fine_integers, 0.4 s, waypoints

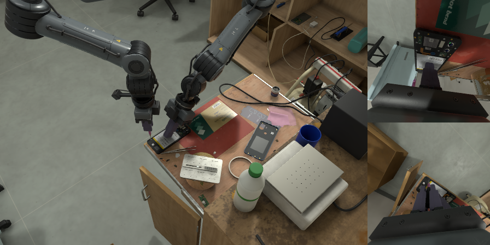R 499 6 842, 1 0 -100, -94 33 0, 11. L 505 71 775, 24 -51 -82, 90 43 0, 0. Camera 1137 -33 1696, -58 15 -80, 26 97 -1
49930,556,84179,-18112,25607,-32,1129,50475,7088,77501,13902,21943,-4342,0

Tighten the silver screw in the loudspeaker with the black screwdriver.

50065,613,84147,-27054,15864,-140,0,50353,7115,77318,14092,21893,-4359,0
